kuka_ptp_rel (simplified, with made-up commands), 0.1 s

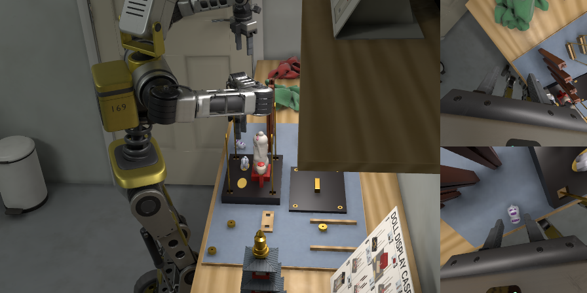R joints 79 -2 -103 85 -100 77 -50, 363 86 80, 0 0 -100, -65 -76 0, 42. L joints 99 57 -84 93 96 -103 -125, 461 310 304, 0 0 -100, 31 -95 0, 57. Torso joints 464. Base. Camera -165 -1656 1186, 21 82 -54, 96 -28 -6

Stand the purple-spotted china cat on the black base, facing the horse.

R: PTP_REL {A1 -0.12, A2 0.01, A3 -0.09, A4 -0.08, A5 0.06, A6 -0.09, A7 -0.37}
